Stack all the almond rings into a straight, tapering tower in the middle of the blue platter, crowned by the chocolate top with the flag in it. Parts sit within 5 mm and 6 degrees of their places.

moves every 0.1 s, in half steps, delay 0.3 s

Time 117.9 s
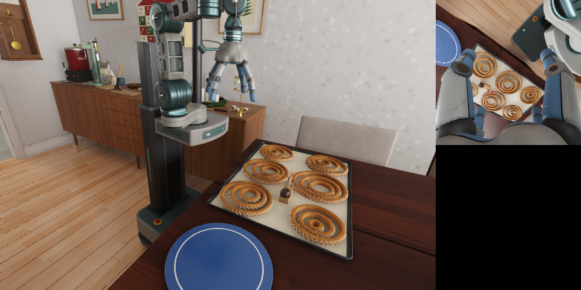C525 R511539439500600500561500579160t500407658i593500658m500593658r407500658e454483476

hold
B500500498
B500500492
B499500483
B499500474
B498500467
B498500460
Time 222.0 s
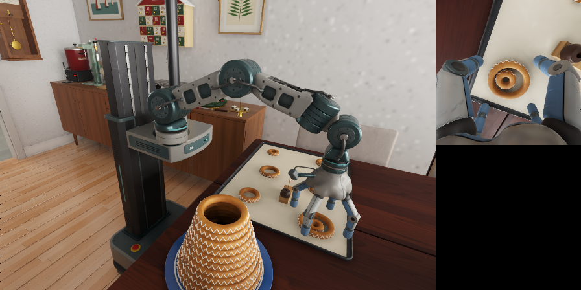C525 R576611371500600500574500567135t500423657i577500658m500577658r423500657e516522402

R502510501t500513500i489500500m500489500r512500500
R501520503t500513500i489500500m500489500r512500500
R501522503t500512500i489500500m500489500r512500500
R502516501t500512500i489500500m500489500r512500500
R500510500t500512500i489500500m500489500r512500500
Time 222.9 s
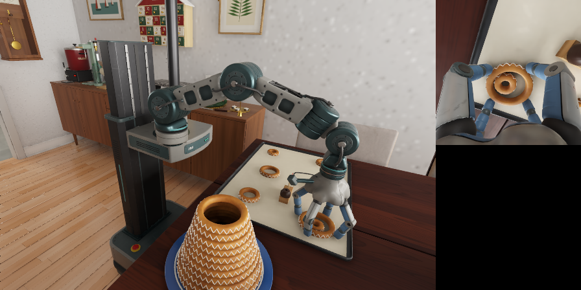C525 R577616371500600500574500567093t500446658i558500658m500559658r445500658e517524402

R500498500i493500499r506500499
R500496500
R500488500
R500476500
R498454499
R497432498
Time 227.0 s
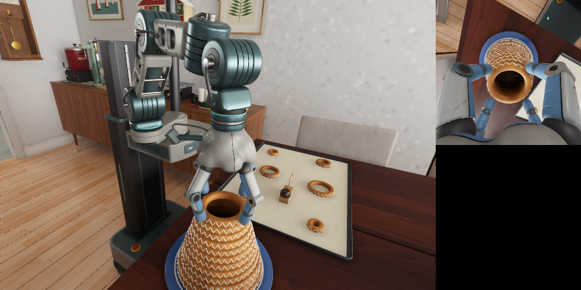C525 R506572338500600500574500567101t500442658i562500658m500562658r441500658e465497397

R573494560i501500500
R580508568r499500500
R584518572e537504521
R584522572
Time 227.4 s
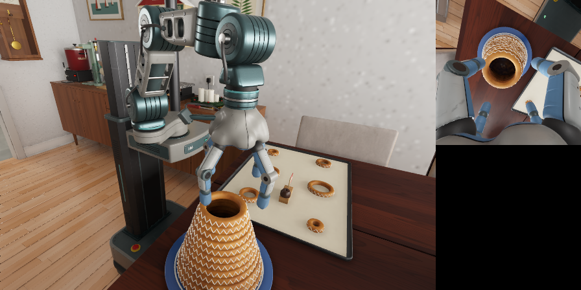C525 R514565346500600500574500567126t500427658i573500658m500572658r428500658e469494402

R583526571
R585530571
R584532570
R582532569
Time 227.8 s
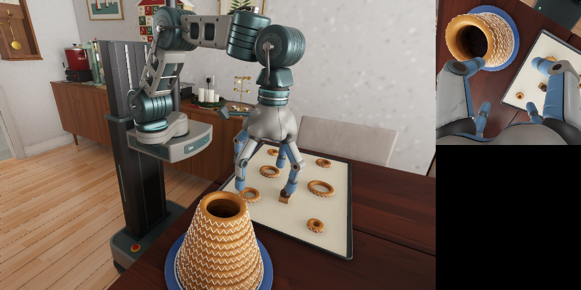C525 R532568361500600500575500567126t500427658i573500658m500572658r428500658e478495406

R581534570
R582536569
R582538569e560528517
R580538568
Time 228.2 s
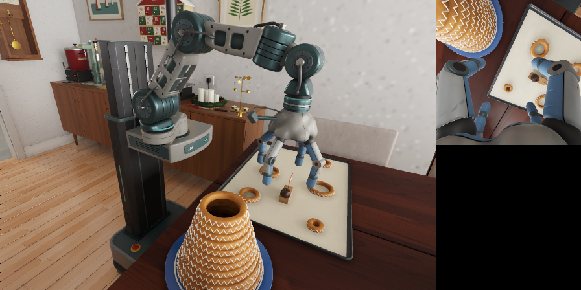C525 R550575376500600500575500567126t500427658i573500658m500572658r428500658e490497410

R580540568
R580542568
R579544566
R577546565
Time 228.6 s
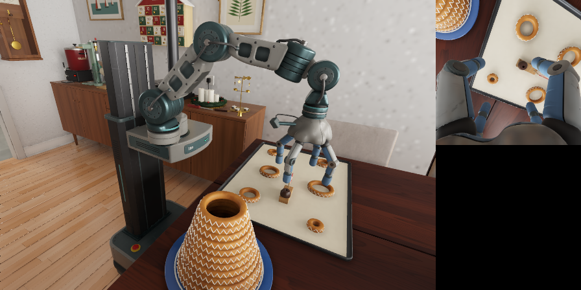C525 R568584391500600500574500567126t500427658i573500658m500572658r428500658e504503415

R575550564
R572552562
R562552551
R550552541
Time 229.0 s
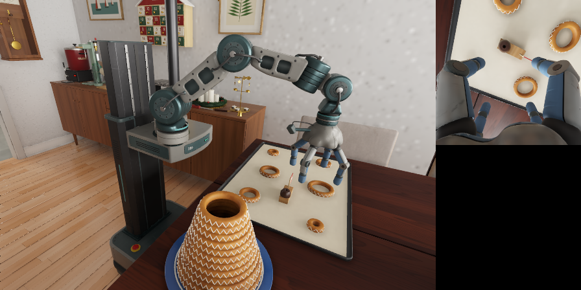C525 R585593405499600500574500567126t500427658i573500658m500572658r428500658e519510421

R532548528
R518544516e517534506
R508532505e509524501
R500520500
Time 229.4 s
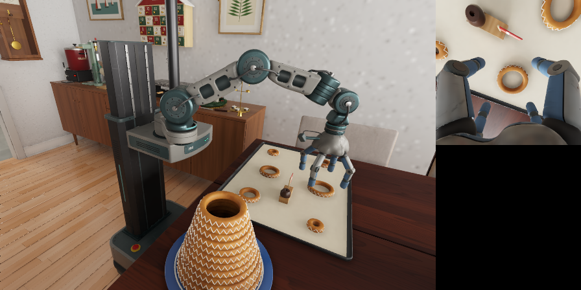C525 R597605416499600500574501567126t500427658i573500658m500572658r428500658e530518426

R500508500
R500504500
R500500500
hold
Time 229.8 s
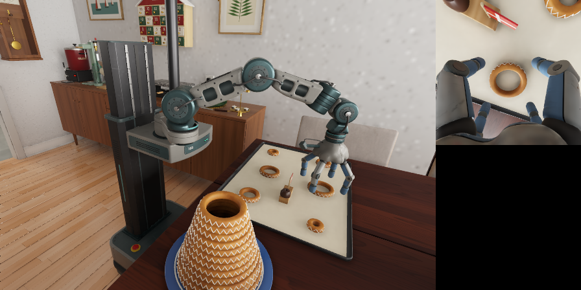C525 R599611417500600500574500567126t500427658i573500658m500572658r428500658e531522426

hold
hold
R500512500t500512500i489500500m500489500r511500500
R503522499
R503524499t500511500i489500500m500489500r511500500
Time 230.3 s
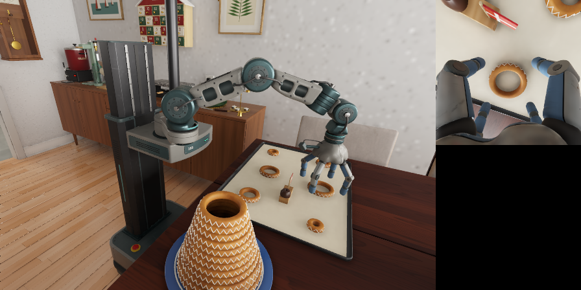C525 R599611417500600500574500567126t500427658i573500658m500572658r428500658e531522426

R502516501t500512500i489500500m500489500r511500500
R500508500t500512500i489500500m500489500r512500500
Rt500512500i488500500m500488500r512500500
Rt500510500i488500500m500488500r512500500
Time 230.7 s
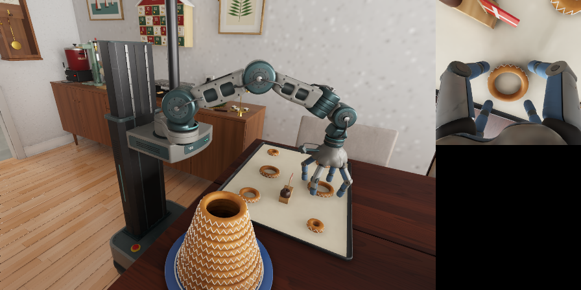C525 R599615417500600500574500567102t500440658i562500658m500561658r439500658e532524426

Rt500501499i499500499m500498499r502500499
Rt500504499i496500499m500493499r506500499
Ri495500498m500492498
R500496500i495500499m500493499
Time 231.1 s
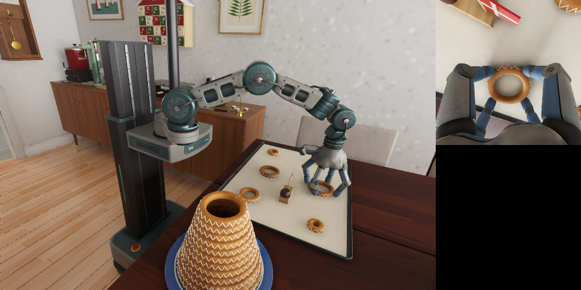C525 R599616417500600500574500567084t500450658i552500658m500553658r448500658e532524426

R500486500
R498474499
R492458495
R482444487
R463438469
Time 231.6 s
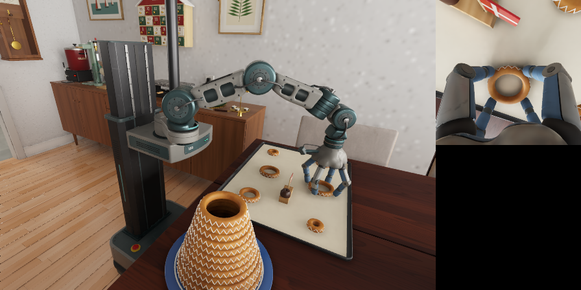C525 R599614417500600500574500567083t500450658i551500657m500552658r448500658e532522426

R445438453
R432442443
R427448439e432462469
R425452438502500501500e430468468
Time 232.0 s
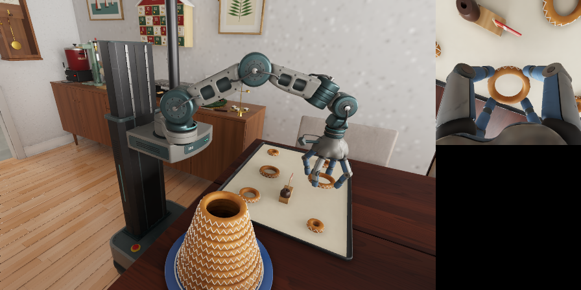C525 R593602412500600500574500567083t500450658i551500657m500552658r448500658e523514423

R423454435
R423458435
R425460436
R422460436
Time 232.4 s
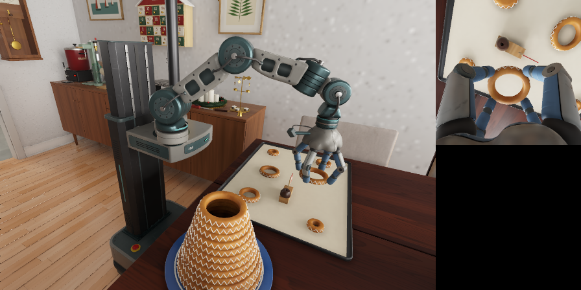C525 R578591399501600500574500567083t500450658i551500657m500552658r448500658e508506416

R421460434
R421462434
R421464434
R419466434
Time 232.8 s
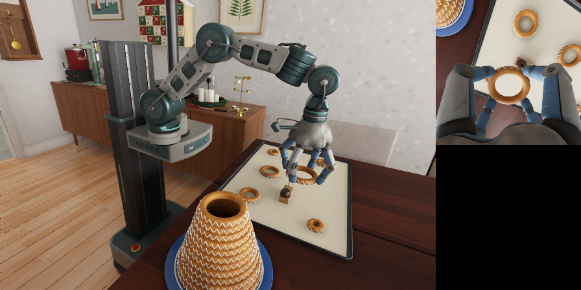C525 R561582385500600500574499567083t500450658i551500657m500552658r448500658e494499411

R420466432e445492482
R421466434e447496483
R421468434
R420470432
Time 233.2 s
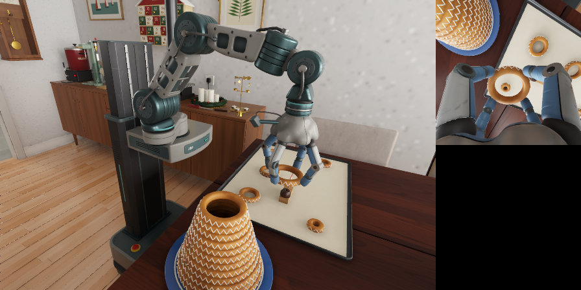C525 R544575371500600500574499567083t500450658i551500657m500552658r448500658e482496408

R420472432
R423478435
R427482439
R436488445
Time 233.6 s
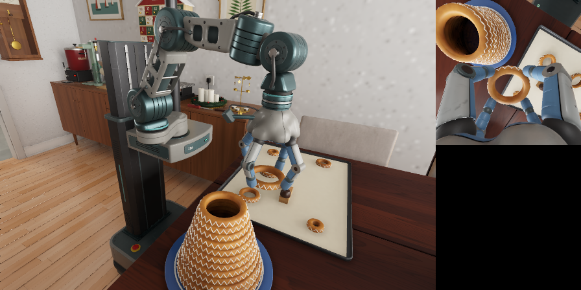C525 R527568356500600501574499567083t500450658i551500657m500552658r448500658e472495404

R443496452
R455508462
R466520471
R480528483
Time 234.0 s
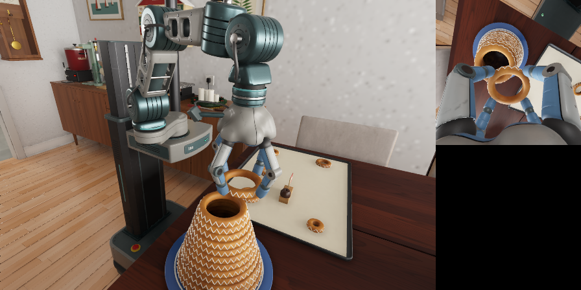C525 R511565344500600501574499567083t500450658i551500657m500552658r448500658e466495399

R493532493
R500524500
R500514500
R500506500
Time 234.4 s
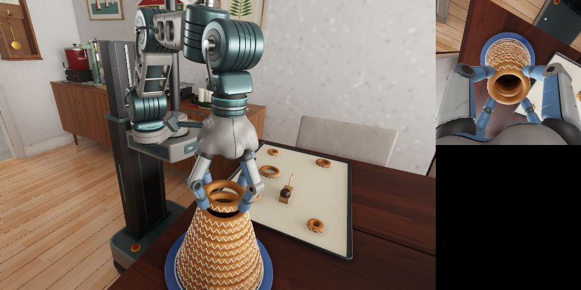C525 R505569338500600501574499567083t500450658i551500657m500552658r448500658e465497397

hold
hold
Rt500502500i498500500m500497500r503500500
R500498500t500499500i499500500m500501500r499500500
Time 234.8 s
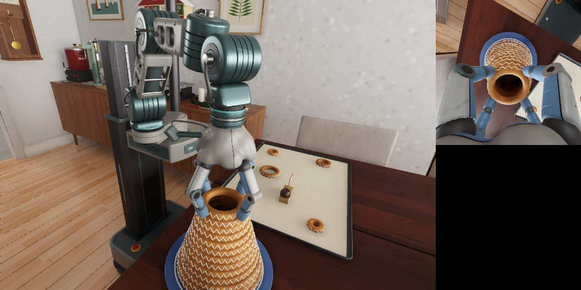C525 R505572338500600500574500567083t500450658i551500657m500552658r448500658e465497397

R500488500t500498500i502500500m500502500r498500500
R501478503t500496500i504500500m500504500r496500500
R505466510t500489500i511500500m500510500r490500500
R513462525t500483500i515500500m500514500r485500500e495494516
R526470549
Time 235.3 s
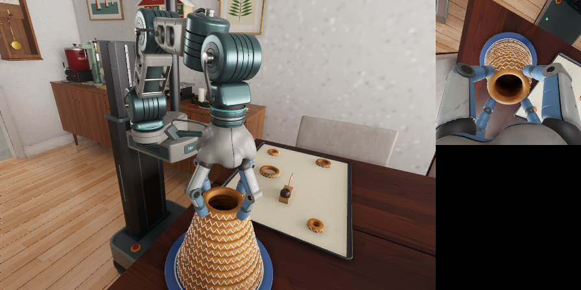C525 R505570338500600500574500567086t500449658i553500657m500554658r447500658e465496397

R535484572
R544496587t500498500
R548506597
R548512599
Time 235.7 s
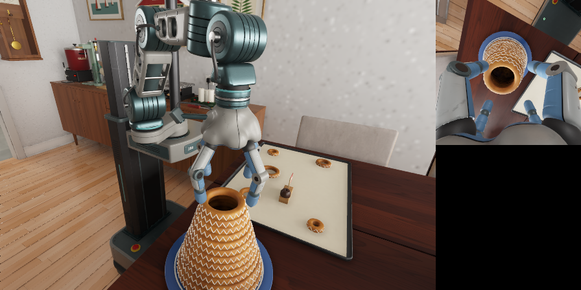C525 R509564346500600500574500567115t500432658i566500657m500567658r433500658e464493403

R550518600
R549520598
R548522597
R549524598
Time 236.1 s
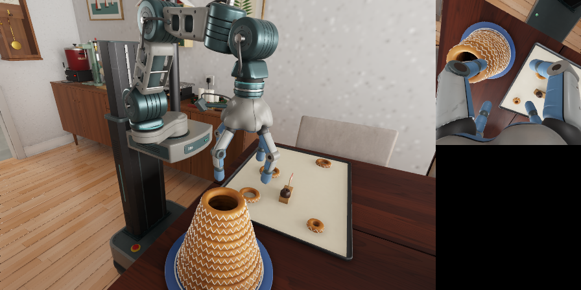C525 R519565366500600500575500567117t500431658i568500657m500568658r432500658e464489413

R549526598
R548530597
R546532596
R547532594e530508519
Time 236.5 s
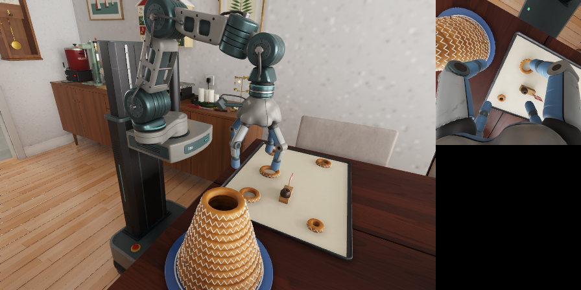C525 R531571390500600500575500567118t500431658i568500657m500568658r432500658e468487420

R547534594e535510520
R545538593e539512520
R547542594
R546546591
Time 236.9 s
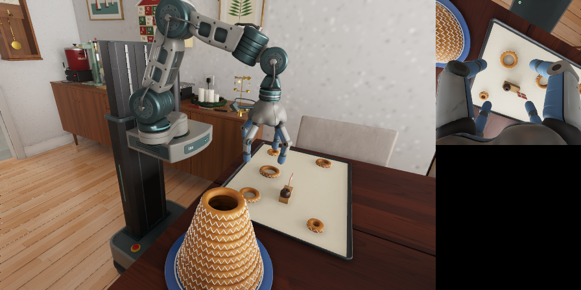C525 R540577408500600500575500567118t500431658i568500657m500568658r432500658e475489424

R544550587
R540558582
R536564575
R527568555
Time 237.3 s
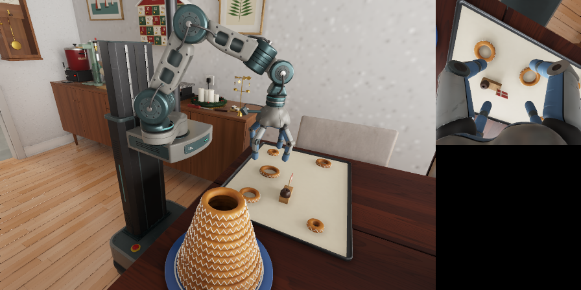C525 R550587428500600500575500567118t500431658i568500657m500568658r432500658e486492430

R518568535
R508560517
R503550507e520526506
R502534501
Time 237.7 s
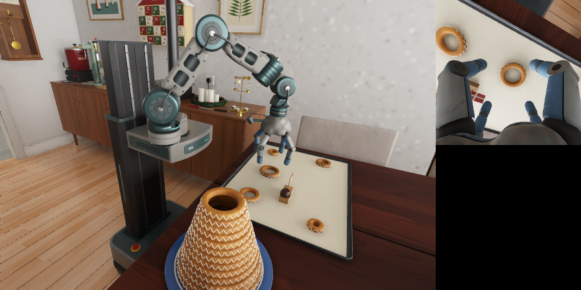C525 R557601442499600500574500567118t500431658i568500657m500568658r432500658e498497435

R500520500
R500508500
hold
R498500499
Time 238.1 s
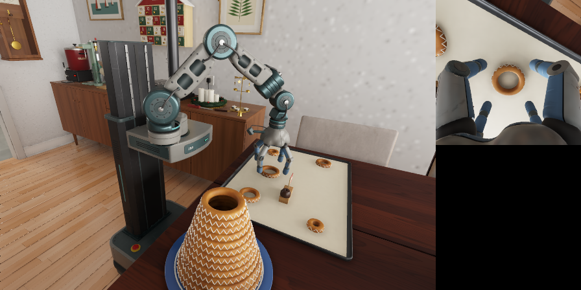C525 R557610444500600500574500567118t500431658i568500657m500568658r432500658e501501436

hold
R500502500t500505500i494500500m500495500r505500500
R500510500t500511500i488500500m500489500r511500500
R502520501t500511500i488500500m500489500r511500500
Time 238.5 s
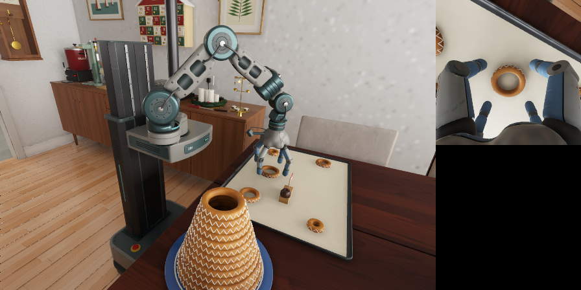C525 R557611444500600500574500567117t500432658i568500657m500568658r432500658e501501436

R502522501t500511500i488500500m500489500r511500500
R502516501t500512500i488500500m500488500r512500500
R500510500t500512500i488500500m500488500r512500500
Rt500512500i488500500m500488500r512500500
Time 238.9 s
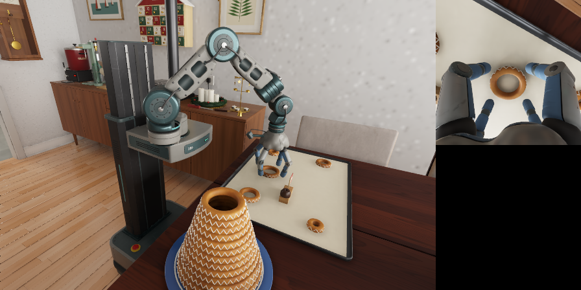C525 R558614444500600500574500567094t500444658i556500657m500557658r443500658e503503436

Rt500501500i497500500m500496500r504500500
Rt500503499i496500499m500495499r505500499
Ri494500498m500494498r506500498
R500498500
R500494500
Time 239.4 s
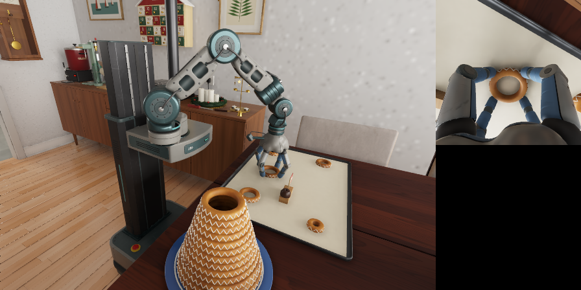C525 R558616444500600500574500567076t500453658i547500658m500548658r452500658e504503436

R500486500i495500499
R499474497
R495456490
R487440475
R476432452
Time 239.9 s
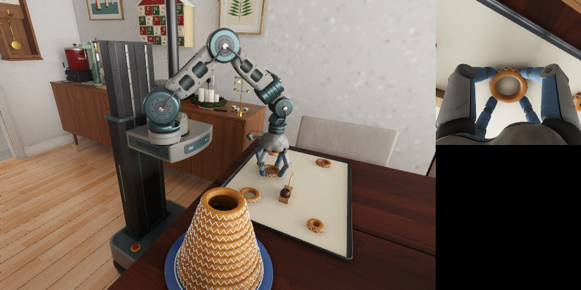C525 R558614444500600500574500567075t500453658i546500657m500548657r452500658e502502436

R466432431
R458438417
R457444411
R455448410
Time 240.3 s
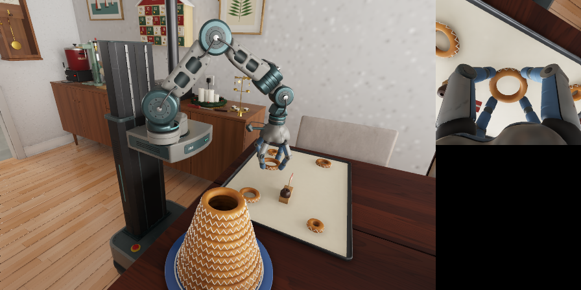C525 R554601436500600500574499567075t500453658i546500657m500548657r452500658e492495431

R455450407
R453452406
R453454406
R455456407e456498479
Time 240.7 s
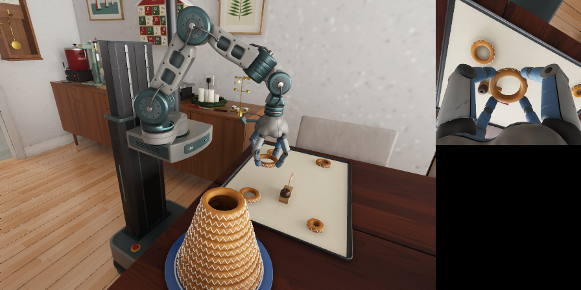C525 R544589417500600501574499567075t500453658i546500657m500548657r452500658e479490425

R456456406e462504478
R451458405
R452460403
R454462404
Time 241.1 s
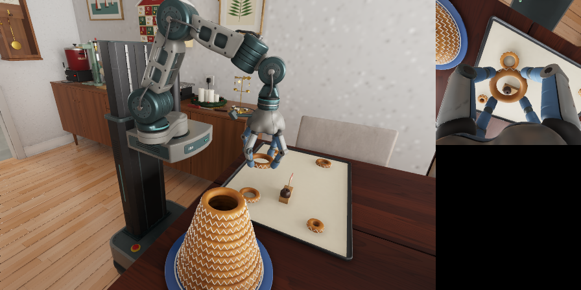C525 R534579397500600501574499567075t500453658i546500657m500548657r452500658e470489420

R452462403
R452464403
R452466403
R454470404
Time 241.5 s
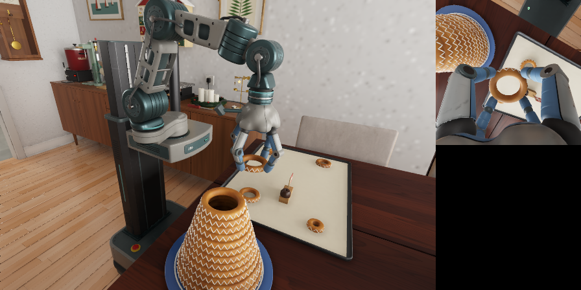C525 R524570376500600501574499567075t500453658i546500657m500548657r452500658e465489414

R456474408
R460482418
R465490428
R473502442
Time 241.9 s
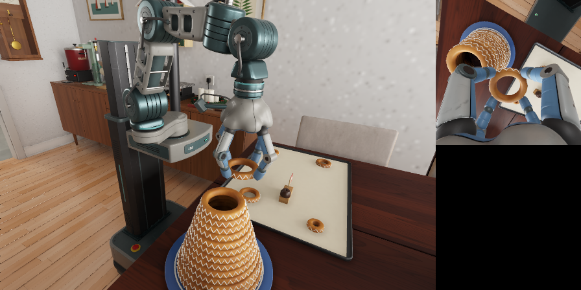C525 R514563356500600501574499567075t500453658i546500657m500548657r452500658e464491406

R478514456
R488526474
R496532488
R499528497
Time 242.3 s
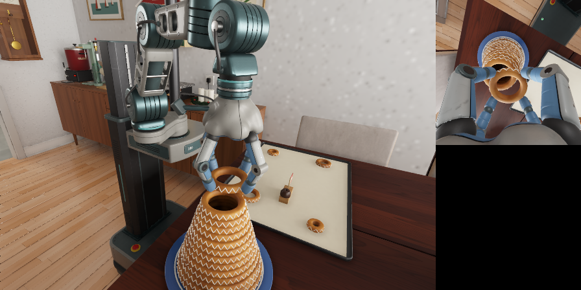C525 R507562341500600501574499567075t500453658i546500657m500548657r452500658e465495399

R500518500e496508500
hold
hold
hold
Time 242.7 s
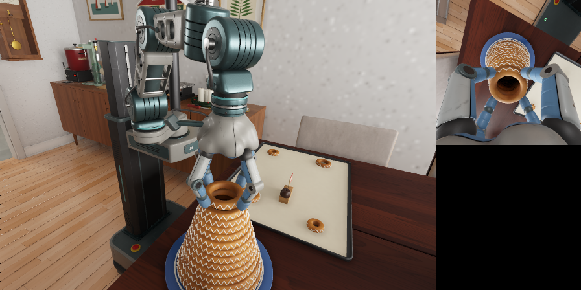C525 R505568339500600501574500567075t500453658i546500657m500548657r452500658e465497397

hold
hold
Rt500502500i497500500m500497500r503500500
R500496500t500501500i501500500m500501500r501500500
R500486500t500498500i502500500m500502500r498500500
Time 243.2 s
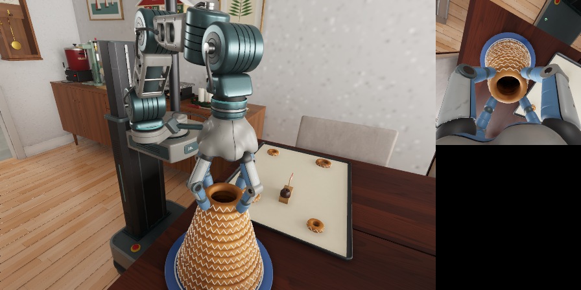C525 R505568339500600500574500567075t500453658i546500657m500548657r452500657e464497398

R501476503t500496500i504500500m500504500r496500500
R505468515t500489500i510500500m500510500r490500500
R511466531t500484500i515500500m500514500r486500500
R523474557t500488500
R532484580
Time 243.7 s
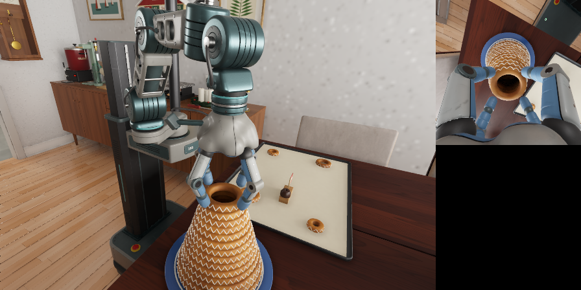C525 R506564340500600500574500567085t500448658i551500657m500552658r447500658e464496399

R539496596
R539504603
R539514603i501500500
R540522601
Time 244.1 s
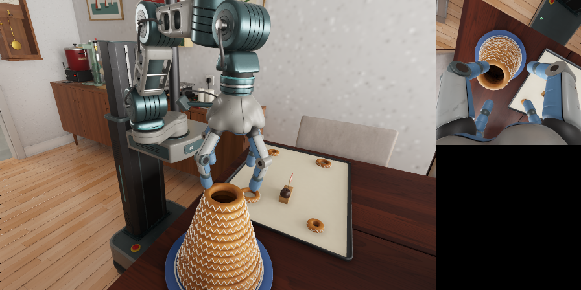C525 R511560353500600500574500567107t500436658i563500657m500563658r437500658e463490408

R541532600
R539540598
R536550592
R534560585e512508515
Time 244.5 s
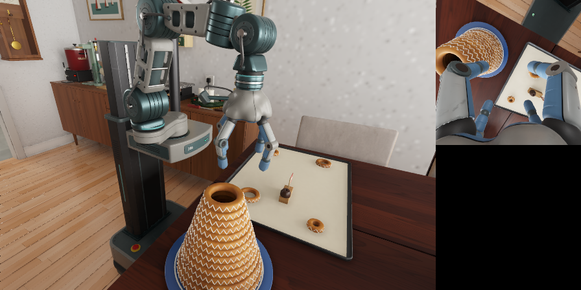C525 R520564375500600500575500567108t500436658i563500657m500563658r437500658e462487418

R530574576e520510510
R523584564
R520594546
R514600530
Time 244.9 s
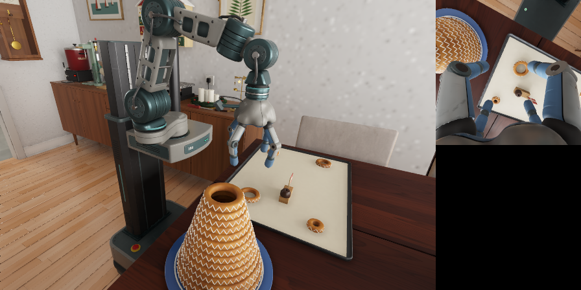C525 R527576394500600500574500567108t500436658i564500657m500563658r437500658e466488421

R506592516
R502582508
R501566503
R500552500
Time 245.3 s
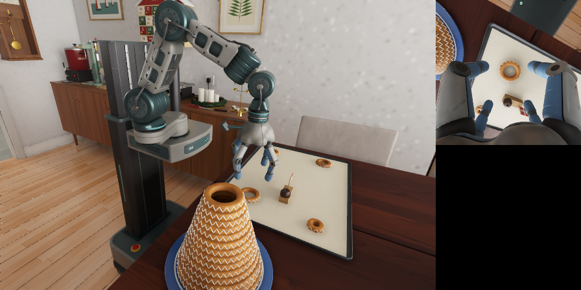C525 R531596403499600500575500567108t500436658i564500657m500564658r437500658e475491421

R500534500
R498520499
R498508499
hold
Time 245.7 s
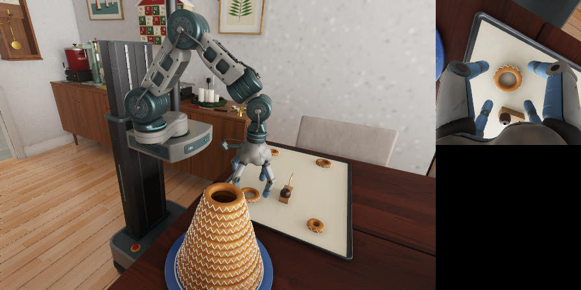C525 R531609404500600501574500567108t500436658i564500657m500564658r437500658e481495419

R500500500
hold
R502502501t500505500i494500500m500494500r506500500
R503512499t500511500i488500500m500488500r512500500
R503520499t500511500i488500500m500488500r512500500e507514497
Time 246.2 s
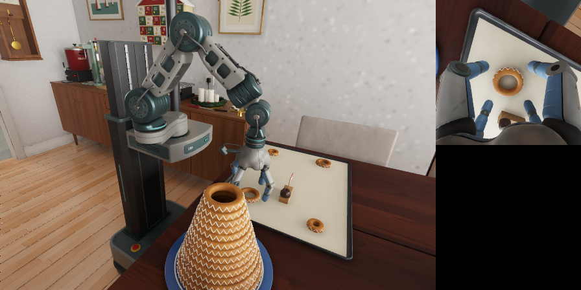C525 R531611404500600500574500567108t500436658i564500657m500564658r437500658e482496419

R503522499t500512500i488500500m500488500r512500500
R502516501t500512500i488500500m500488500r512500500
R502508501t500513500i488500500m500488500r512500500
R500502500t500513500i488500500m500487500r513500500
